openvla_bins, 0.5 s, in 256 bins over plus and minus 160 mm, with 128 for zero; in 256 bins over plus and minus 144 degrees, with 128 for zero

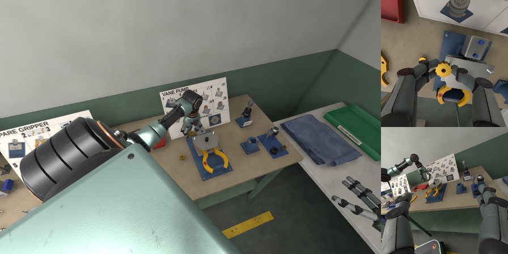R 515 213 540, -56 -53 64, 81 -18 57, 126, tips 0 -75 146, 12 74 147, -12 74 147. L 7 32 869, 0 63 78, 88 -38 30, 21, tips 0 19 145, 12 -18 146, -12 -19 146. Base. Head 46 51. Camera 1701, 0 -63 -77

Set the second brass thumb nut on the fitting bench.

127 128 128 128 128 128 255 128 128 128 128 128 128 128 128 128 71 165 161 128 150 155 11 128 128 128 128 128 128 128 128 128 128 128 128 128 128
